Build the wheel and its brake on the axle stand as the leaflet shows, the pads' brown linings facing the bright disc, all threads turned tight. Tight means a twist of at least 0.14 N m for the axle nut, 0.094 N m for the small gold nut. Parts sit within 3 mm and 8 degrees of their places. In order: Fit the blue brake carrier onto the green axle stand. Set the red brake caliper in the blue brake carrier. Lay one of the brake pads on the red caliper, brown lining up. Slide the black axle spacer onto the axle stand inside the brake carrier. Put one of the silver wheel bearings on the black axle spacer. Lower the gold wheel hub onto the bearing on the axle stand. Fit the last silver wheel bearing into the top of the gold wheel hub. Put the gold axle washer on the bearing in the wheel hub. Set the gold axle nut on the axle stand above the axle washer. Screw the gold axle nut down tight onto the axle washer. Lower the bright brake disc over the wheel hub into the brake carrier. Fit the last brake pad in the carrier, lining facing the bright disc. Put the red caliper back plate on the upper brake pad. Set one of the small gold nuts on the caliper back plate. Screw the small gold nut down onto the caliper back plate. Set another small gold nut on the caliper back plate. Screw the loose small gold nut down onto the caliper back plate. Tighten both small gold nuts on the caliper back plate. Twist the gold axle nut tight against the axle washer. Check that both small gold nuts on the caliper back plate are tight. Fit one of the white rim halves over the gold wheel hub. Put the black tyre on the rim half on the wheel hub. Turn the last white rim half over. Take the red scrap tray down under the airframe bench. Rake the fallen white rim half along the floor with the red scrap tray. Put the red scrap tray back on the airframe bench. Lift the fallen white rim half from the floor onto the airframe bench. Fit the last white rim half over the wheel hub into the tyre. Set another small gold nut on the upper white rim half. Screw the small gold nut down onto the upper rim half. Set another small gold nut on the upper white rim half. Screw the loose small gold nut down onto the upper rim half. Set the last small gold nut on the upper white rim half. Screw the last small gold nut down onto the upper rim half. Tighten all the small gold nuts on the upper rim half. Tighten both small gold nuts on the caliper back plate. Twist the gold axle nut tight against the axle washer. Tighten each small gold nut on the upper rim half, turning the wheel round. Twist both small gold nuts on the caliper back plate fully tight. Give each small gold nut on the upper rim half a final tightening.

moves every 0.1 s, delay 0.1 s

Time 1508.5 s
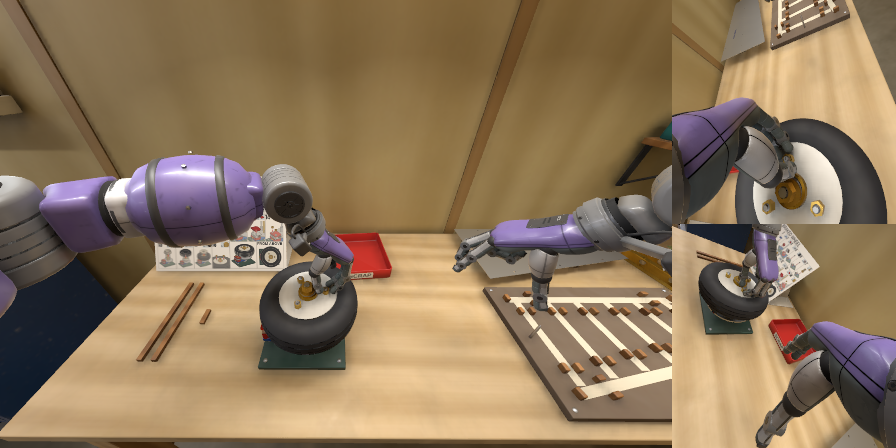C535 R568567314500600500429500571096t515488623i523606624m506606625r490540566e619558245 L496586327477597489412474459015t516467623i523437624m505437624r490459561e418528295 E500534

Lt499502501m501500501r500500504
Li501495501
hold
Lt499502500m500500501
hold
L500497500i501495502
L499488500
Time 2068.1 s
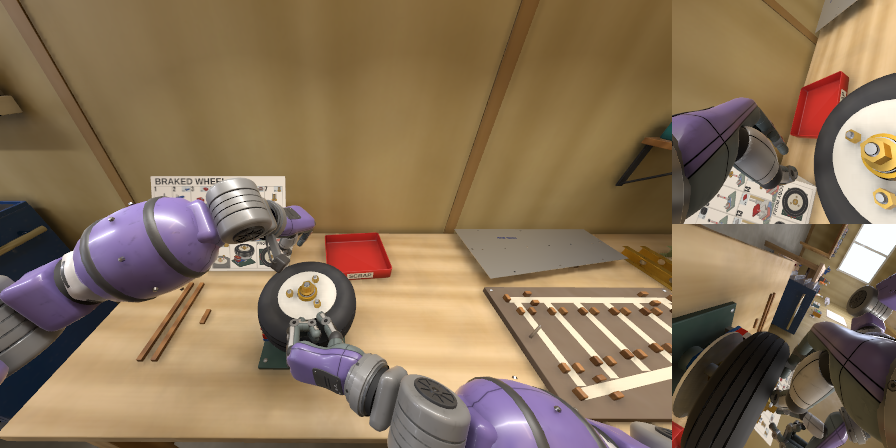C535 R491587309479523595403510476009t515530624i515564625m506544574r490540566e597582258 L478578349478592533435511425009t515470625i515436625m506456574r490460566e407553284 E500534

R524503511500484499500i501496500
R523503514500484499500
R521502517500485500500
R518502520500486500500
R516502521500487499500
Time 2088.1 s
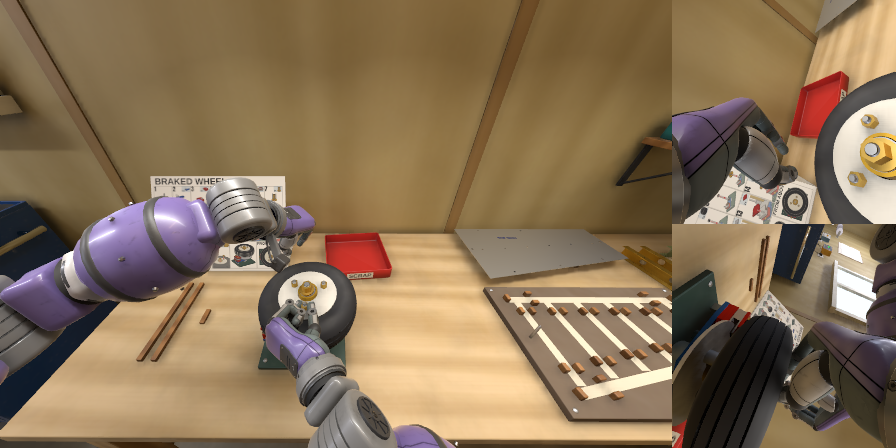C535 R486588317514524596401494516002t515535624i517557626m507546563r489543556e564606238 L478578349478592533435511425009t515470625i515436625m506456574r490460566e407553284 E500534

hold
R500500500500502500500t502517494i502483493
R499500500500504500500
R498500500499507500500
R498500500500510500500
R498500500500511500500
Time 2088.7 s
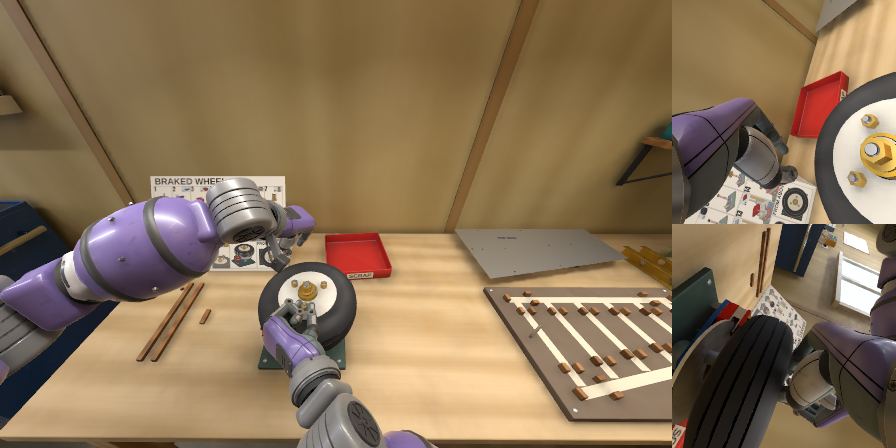C535 R486588317521525595403494523002t515535624i516557626m507546563r489543556e560607236 L478578349478592533435511425009t515470625i515436625m506456574r490460566e407553284 E500534

R498500500500511500500
R499500500500509500500
R499500500500506500500
hold
R500500500500501500500
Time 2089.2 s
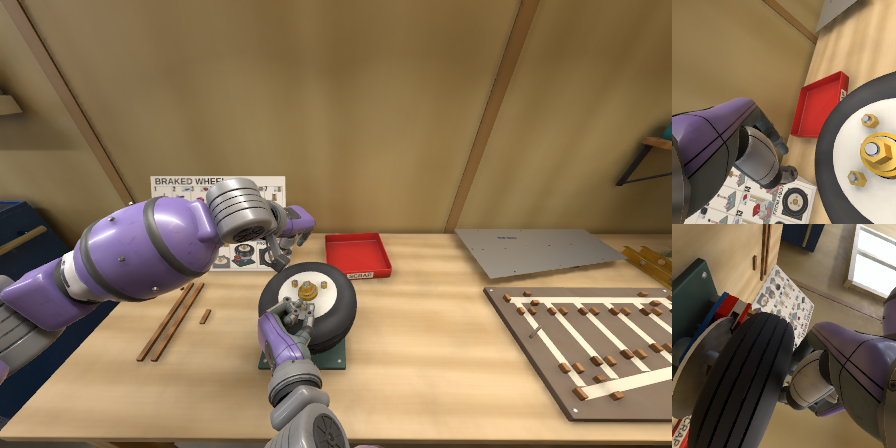C535 R486588317535524590407494537002t515534624i516557625m507546563r489543556e549608232 L478578349478592533435511425009t515470625i515436625m506456574r490460566e407553284 E500534

hold
hold
R500500500500502500500t503518493i503483493
R499500500500504500500i503482493
R499500500500506500500t503519493e489499499
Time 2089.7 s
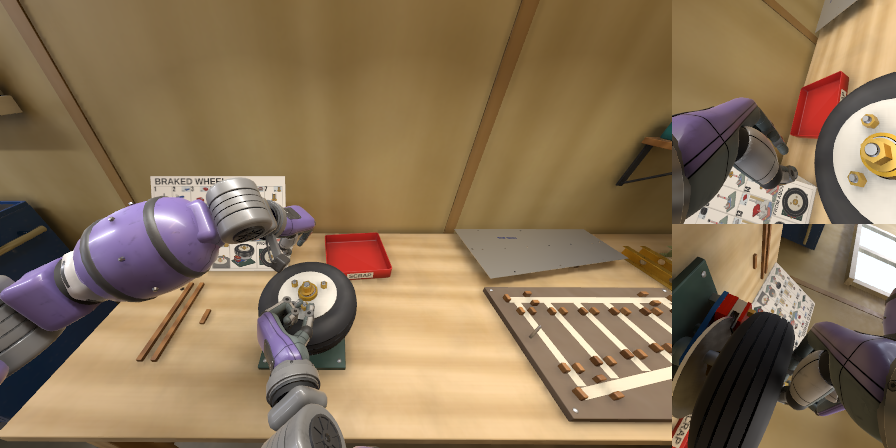C535 R486588317537524590408494539002t515534624i516557625m507546563r489543556e548608231 L478578349478592533435511425009t515470625i515436625m506456574r490460566e407553284 E500534

R499500500500508500500
R499500501500509500500e483499501
R498500501500509500500e485499503
R499500500500508500500e490498507
R499500500500505500500
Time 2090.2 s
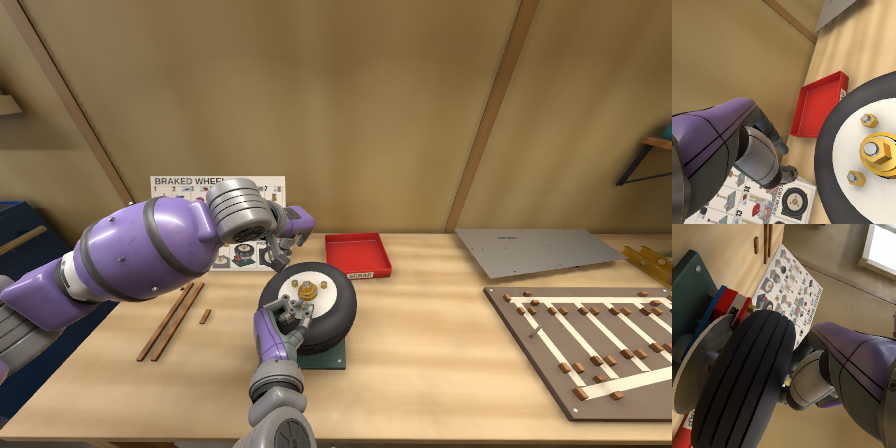C535 R486588317549524584415494552002t515534624i516557625m507546563r489543556e541608232 L478578349478592533435511425009t515470625i515436625m506456574r490460566e407553284 E500534

hold
R500500500500501500500
hold
hold
R500500500500501500500e500499507
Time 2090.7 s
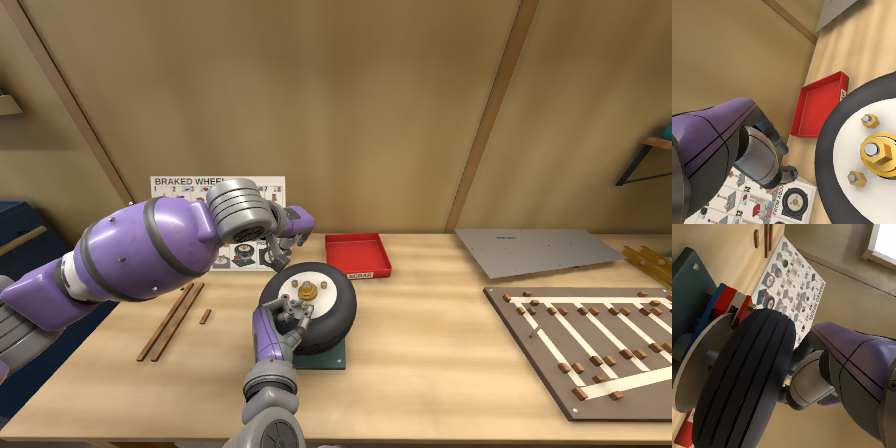C535 R486588317552524582417494555002t515534624i516557626m507546563r489543556e539607233 L478578349478592533435511425009t515470625i515436625m506456574r490460566e407553284 E500534

R500500500500503500500e499499510
R499500501500506500500e494498510
R499500501500508500500e490497509
R498500501500508500500
R498500501500508500500e489496508
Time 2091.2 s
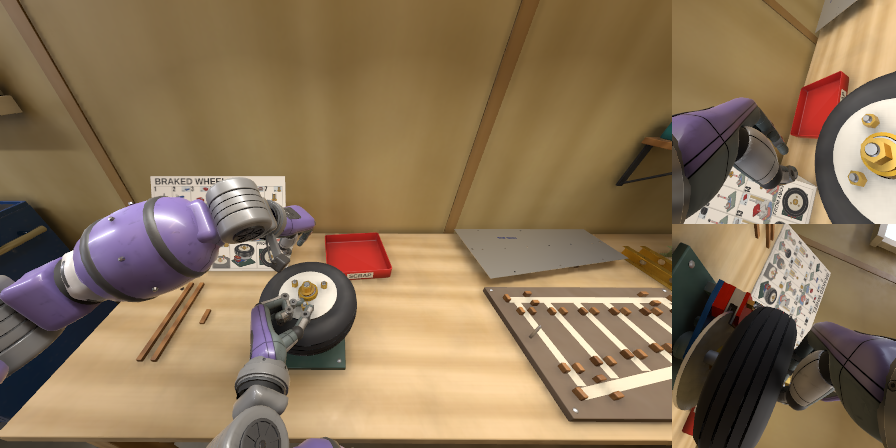C535 R486588317559524577422494562002t515534624i516557626m507546563r489543556e537606237 L478577349478592533435511425009t515470625i515436625m506456574r490460566e407553284 E500534

R499499500500507500500e492496510
R500499500500505500500e496497510
Re498499506
hold
hold
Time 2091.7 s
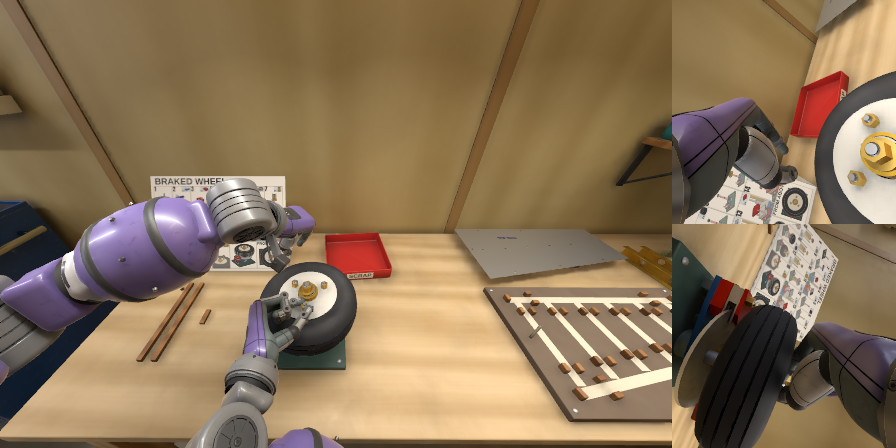C535 R485588317565524572427494568002t515534624i516557626m507546563r489543556e534605241 L478578349478592533435511425009t515470625i515436625m506456574r490460566e407553284 E500534

hold
Rt502510497i502491497
R500500499t499500500i500500501e501499505
Rt500499500i500501500e502498507
Rt500498500i500501499
Rt500498500i500501499
Rt500497500i499502500
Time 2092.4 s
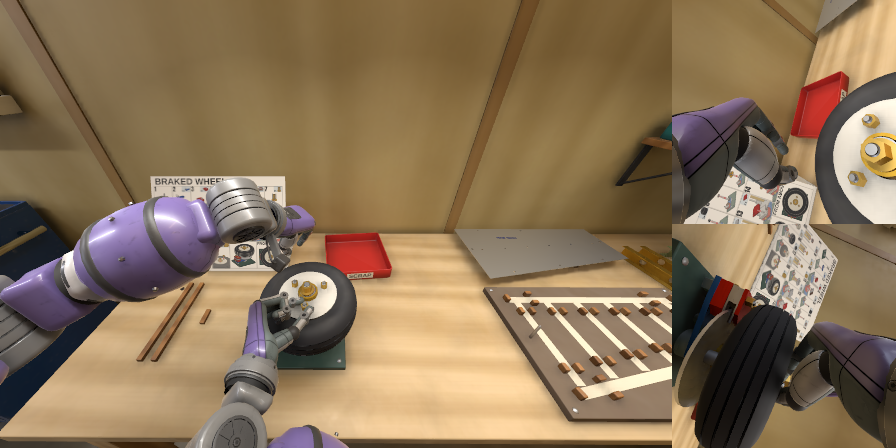C535 R485588317566524572427494568005t515532624i516559626m507546563r489543556e535605243 L478578349478592533435511425009t515470625i515436625m506456574r490460566e407553284 E500534

Ri499503500
R499500500t500499500
Ri500502500m500500502r500499503
Rm500498507r501498506
Rm500499504r501497507
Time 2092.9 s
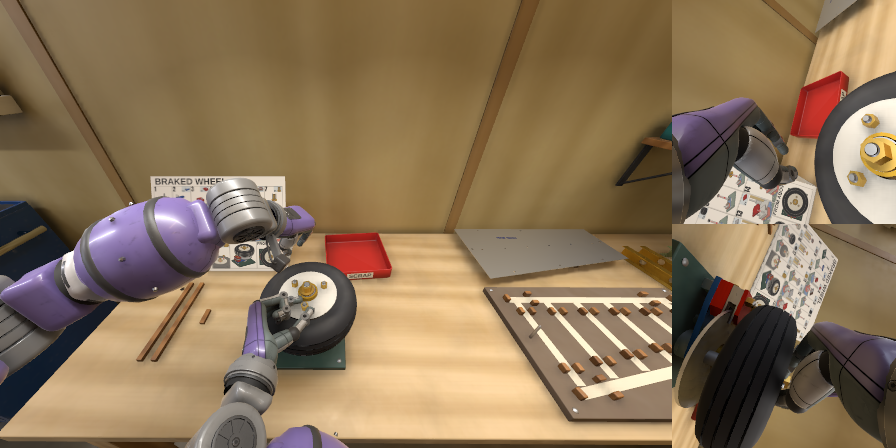C535 R485588317566524572427494568009t515530624i515563626m507545564r489542557e535605243 L478578349478592533435511425009t515470625i515436625m506456574r490460566e407553284 E500534

Rm500499506r500499506e502499506
Rm499501504r500500504e503498510
R500499500e504498511
Rm500500502e502498507
Rm500500502r500500501
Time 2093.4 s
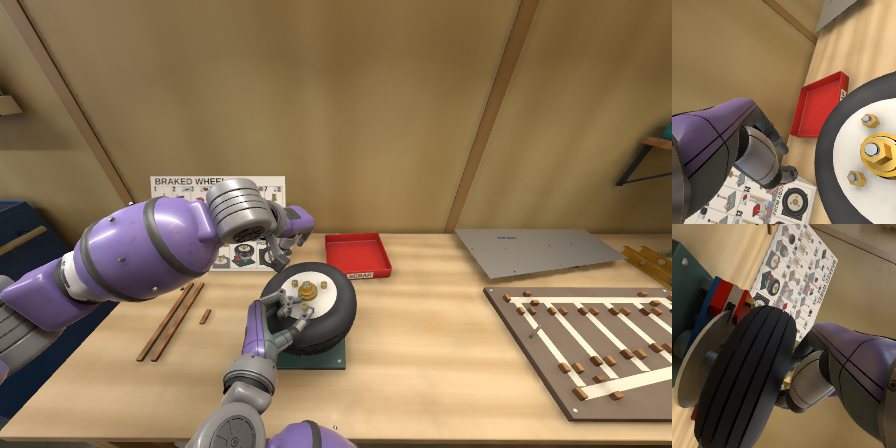C535 R485587317565524572427494568009t515530624i515563626m506545572r490541565e536604246 L478578349478592533435511425009t515470625i515436625m506456574r490460566e407553284 E500534

hold
Rm500500502
Rm500499501
R501500500500498500500
R502500500500495500500e511500507
R503500499500490500500e524499514
R504500499500484500500
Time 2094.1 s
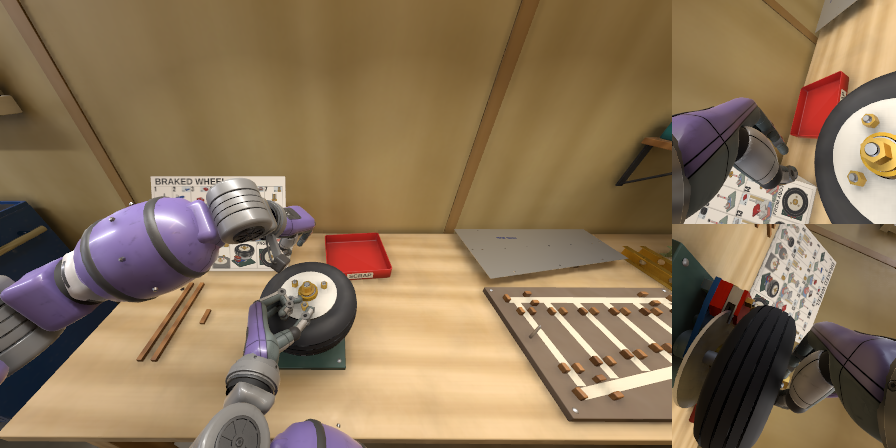C535 R485587317563524574425494566008t515530624i515563626m506543574r490541566e538604247 L478578349478592533435511425009t515470625i515436625m506456574r490460566e407553284 E500534

R505501499500477500500e548497511
R505501499500473500500e557494510
R506500499500469500500e564488509
R506499499500466500500
R506499499500465500500
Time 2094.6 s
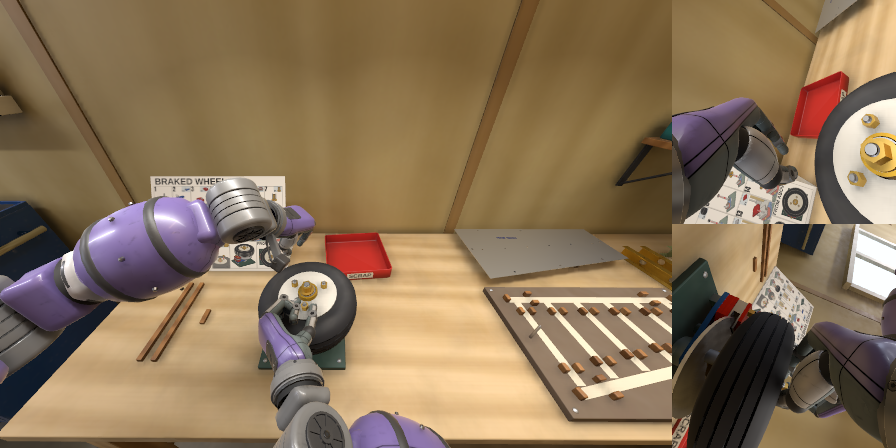C535 R486588317528524593405495530008t515530624i515563626m506543574r490541566e563601253 L478578349478592533435511425009t515470625i515436625m506456574r490460566e407553284 E500534

R506500500500467500500
R506500501500469500500
R505500502499473500500
R503500503499480501500
R502500503500486501500
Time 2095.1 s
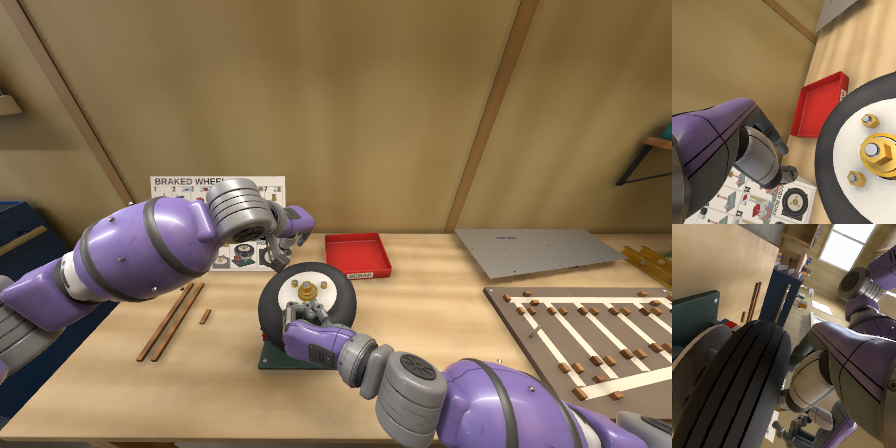C535 R487587316474524593403495474008t515530624i515563626m506543574r490541566e594582262 L478578349478592533435511425009t515470625i515436625m506456574r490460566e407553284 E500534

R501500501500492500500
hold
hold
hold
hold
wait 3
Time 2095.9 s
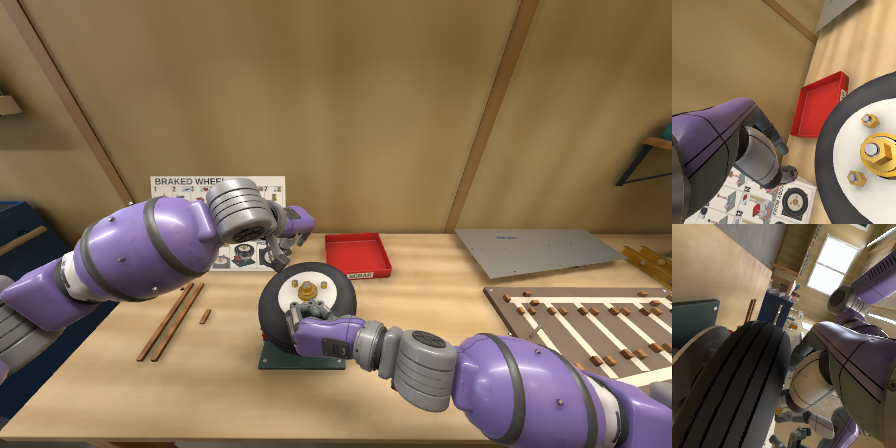C535 R487587317462524589408495462008t515530624i515563626m506543574r490541566e599575265 L478578349478592533435511425009t515470625i515436625m506456574r490460566e407553284 E500534

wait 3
Rt500505500i501494500
hold
Rt500505500i501493500
R500501500t500501500i500497499
Rt500505498i500493497m500500499r500500499
Rt501510497i501490496m500500497r500500497
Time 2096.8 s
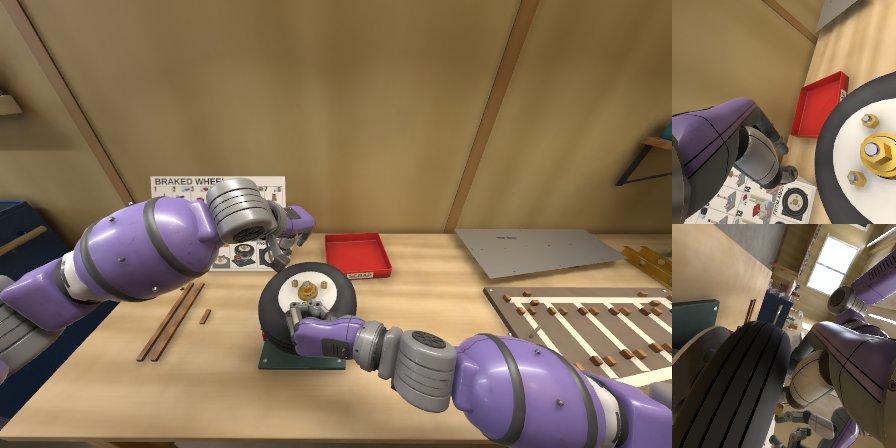C535 R487587317461524589408495462003t515533625i516558626m506543574r490541566e599575265 L478578349478592533435511425009t515470625i515436625m506456574r490460566e407553284 E500534

Ri502489496
R500500500t501510497m500500497r500500497
Rm500500497r500500497
Rm500500497
Rm500500497r500500497
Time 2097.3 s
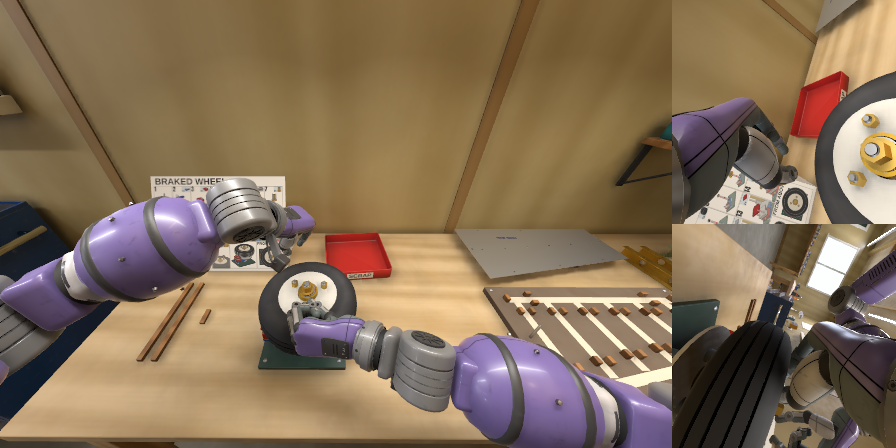C535 R487588317462524589408495462001t515534624i516558625m506544569r490541561e599575265 L478578349478592533435511425009t515470625i515436625m506456574r490460566e407553284 E500534

Rt502514495i502485495m500500497
R500500500500502500500t502516494i503483493m500500497r500501497
R499500500500504500500t502517494m500500497
R499500499500507500500m500500497r500501498
R498500499500508500500m500501498r500501498
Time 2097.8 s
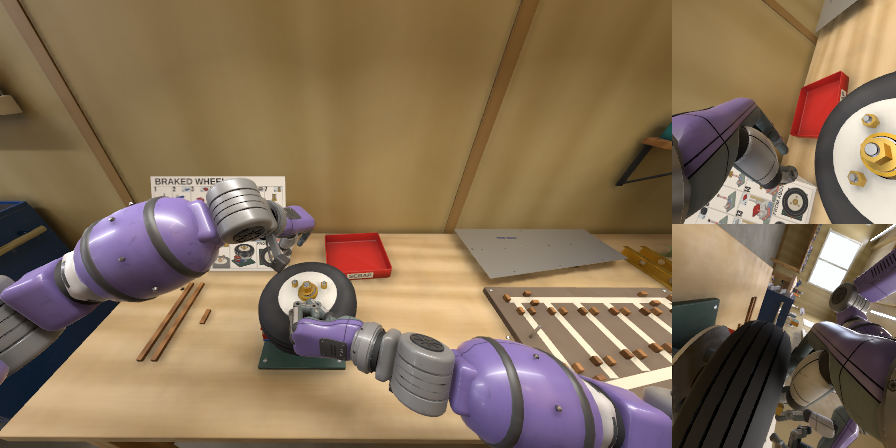C535 R487587317465524590406495465001t515535624i517557625m506544565r490542557e598576264 L478578349478592533435511425009t515470625i515436625m506456574r490460566e407553284 E500534

R498500499500509500500
R499500499500508500500
R500500500500506500500
R500500500500504500500
hold
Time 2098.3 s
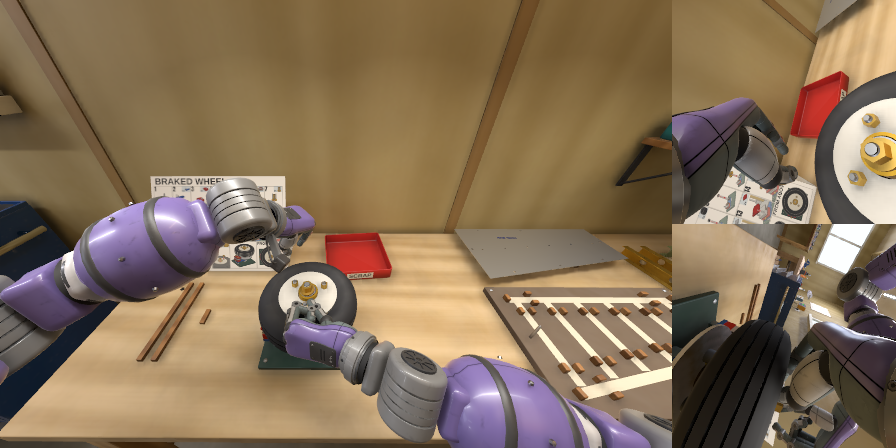C535 R486587317477524594403495477002t515534624i517557625m506545563r490542556e593583261 L478578349478592533435511425009t515470625i515436625m506456574r490460566e407553284 E500534

hold
hold
R500500500500501500500t503521492i502481492m500500499r500501500
R500500500500503500500i503480492
R499500499500505500500t504522492
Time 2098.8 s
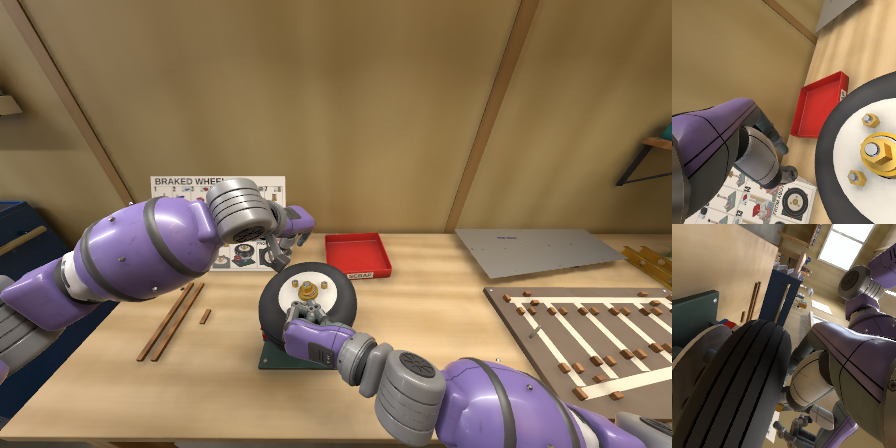C535 R486587317478524595402494479001t515534624i516557625m506545563r490543556e592584261 L478578349478592533435511425009t515470625i515436625m506456574r490460566e407553284 E500534

R499500499500506500500
R499500499500506500500
R499500500500505500500
hold
hold
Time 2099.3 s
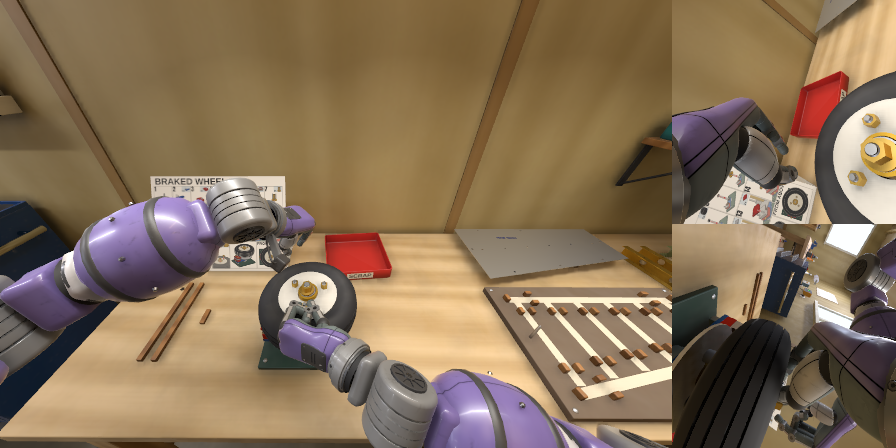C535 R486587317487524596401494488001t515535624i518557626m506545562r490543556e588589259 L478578349478592533435511425009t515470625i515436625m506456574r490460566e407553284 E500534

hold
R500500499500502500500
R500500499500504500500
R499500499500506500500
R499500500500508500500
R499500499500507500500
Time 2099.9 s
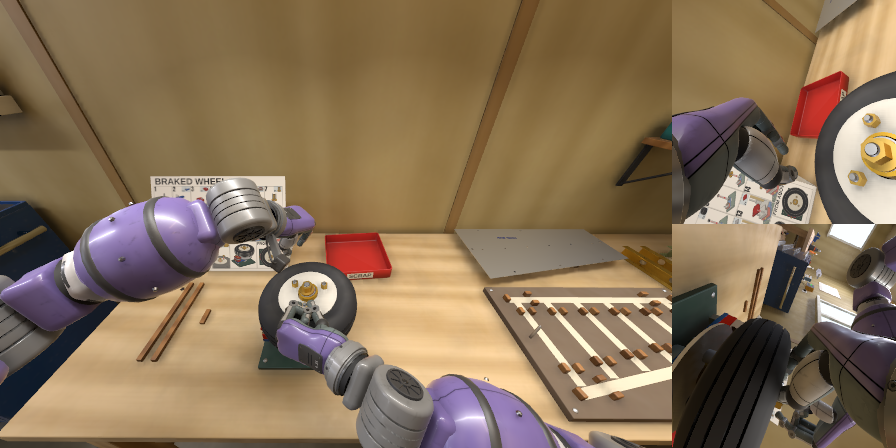C535 R486587317492524597400494493001t515535624i518557626m506545562r490543556e585591257 L478578349478592533435511425009t515470625i515436625m506456574r490460566e407553284 E500534

R499500499500505499500
R500500500500503499500
hold
R500500499
hold
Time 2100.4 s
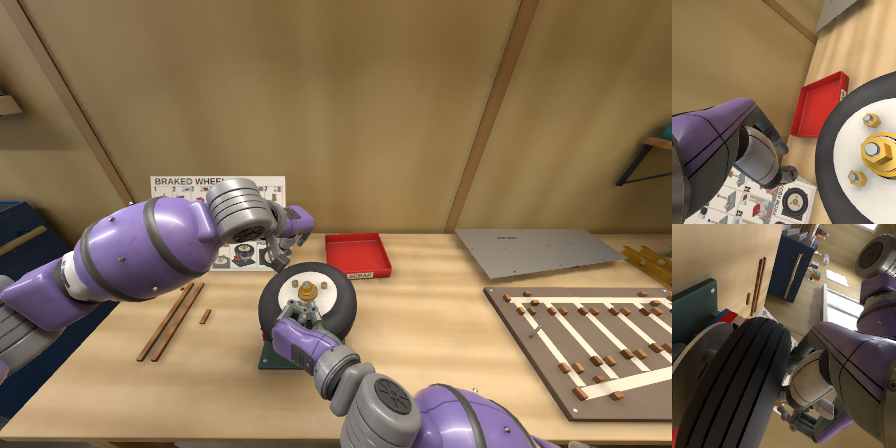C535 R486587317499525597400495501001t515535624i518557626m506545562r490543556e581594256 L478578349478592533435511425009t515470625i515436625m506456574r490460566e407553284 E500534

Rt503517494i501484494
Rt501506498i500495498
Rt500499500i500501500
Rt500499500i501501500
R500500500t500499500i500501500
Rt500498500i500502500
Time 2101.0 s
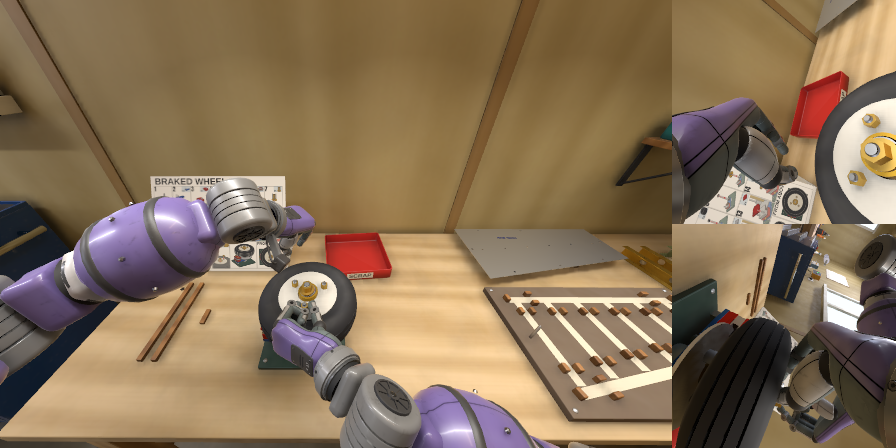C535 R486587317499525597400495501005t515532625i518559626m506545562r490543556e580594256 L478578349478592533435511425009t515470625i515436625m506456574r490460566e407553284 E500534

Rt500497500i500504500
Ri500503500
Rt500499500i499502500m500499505r500498504
Ri498501500m500498507r500499505
Rt500501500m500498508r500499505
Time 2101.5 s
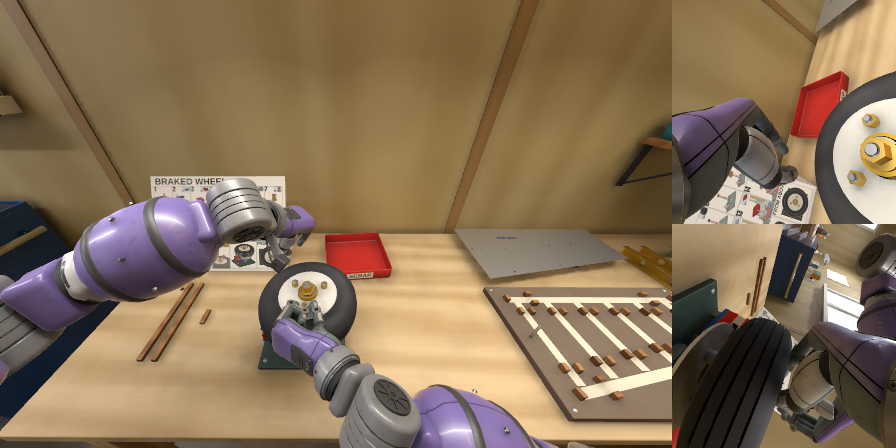C535 R486587317499525597400495501009t515530625i517563626m506544565r490542558e580594256 L478578349478592533435511425009t515470625i515436625m506456574r490460566e407553284 E500534

Rm500500505r500499505
Rm500501504r500499505
R500499500m500500502r500499504
Rm500500502
hold
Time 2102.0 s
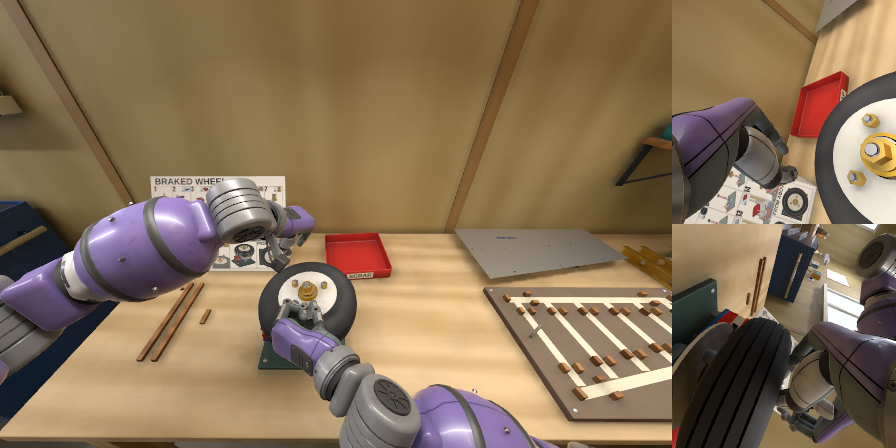C535 R486587317499525597400495501008t515530625i516563626m507543573r490541565e580594256 L478578349478592533435511425009t515470625i515436625m506456574r490460566e407553284 E500534

hold
R501500500500496500500
R503501500500492500500
R504501501500487500500
R503501501500484500500
R503500501500485500500
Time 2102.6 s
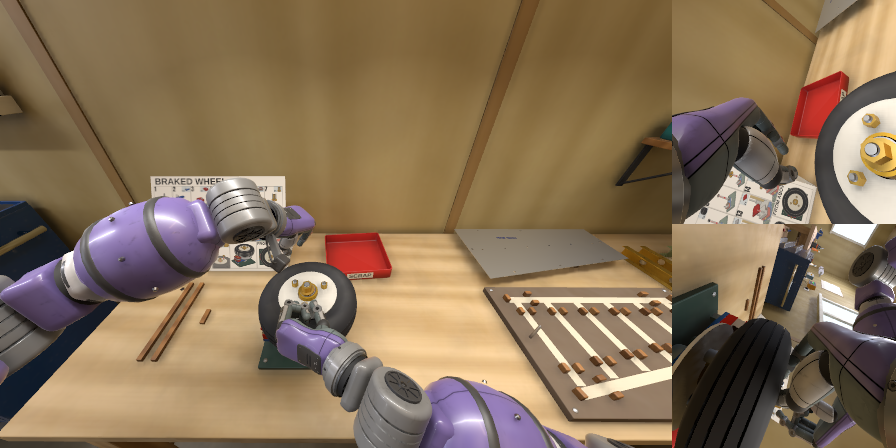C535 R487587317489524596401495490008t515530625i516563626m507543574r490540566e586590258 L478578349478592533435511425009t515470625i515436625m506456574r490460566e407553284 E500534

R502500500500489501500
R501500500500494501500
hold
hold
hold
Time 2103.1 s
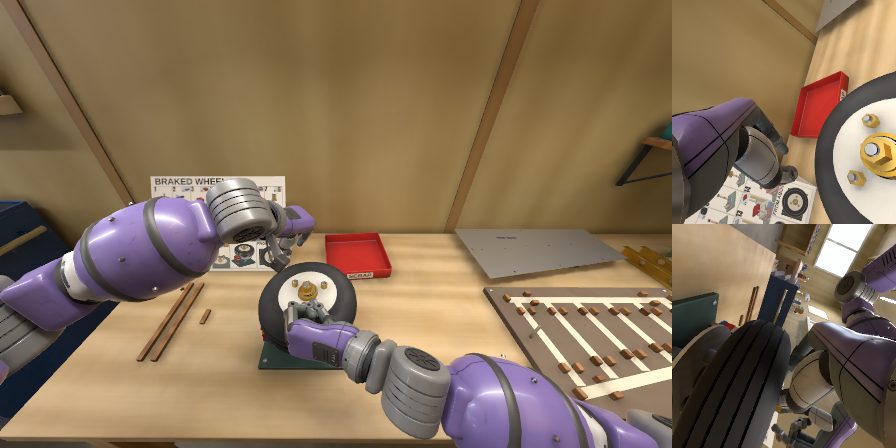C535 R487587317473524593404494474008t515530625i516563626m507543574r490540566e594583261 L478578349478592533435511425009t515470625i515436625m506456574r490460566e407553284 E500534

hold
hold
R499500500
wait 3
R500500499t500505500i500493500
hold
Rt500505500i501492500
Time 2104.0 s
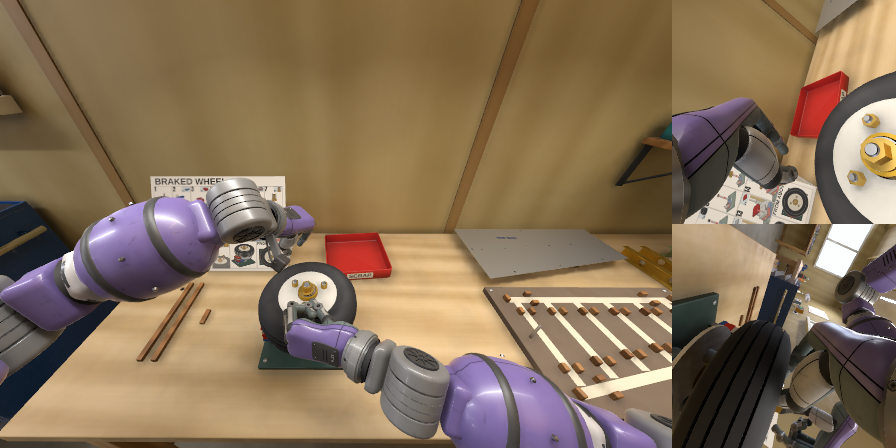C535 R487587317474524593404494474006t515531625i516562626m507543574r490540566e594583261 L478578349478592533435511425009t515470625i515436625m506456574r490460566e407553284 E500534

Rt500502499i501496499
Rt500506498i501493497
Rt501511497i502489496m500500497r500500497
Rt501512497i502488496
Rm500500497r500500497
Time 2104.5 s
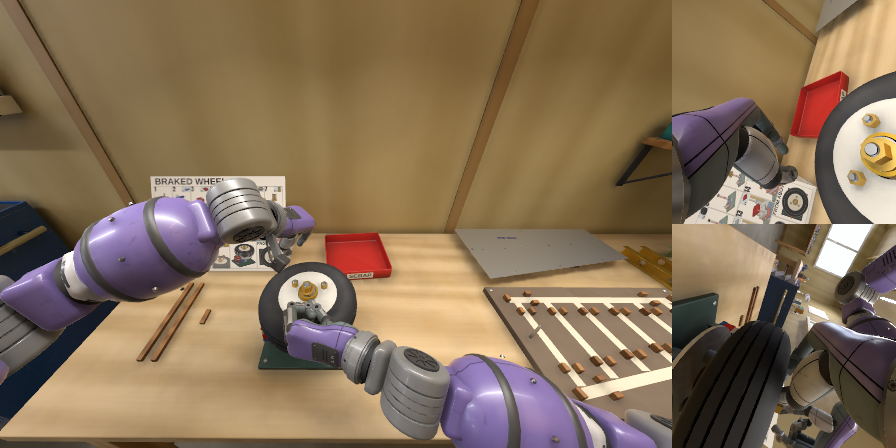C535 R486587317474524593404494474002t515534625i516557626m507543573r490541565e594583261 L478578349478592533435511425009t515470625i515436625m506456574r490460566e407553284 E500534

Rm500500497r500500497
Rm500500497
Rm500500497r500500497
R500500500500501500500t502517494i503483493m500500497r500501497
R500500500500503500500t503523491i504477490m500500497
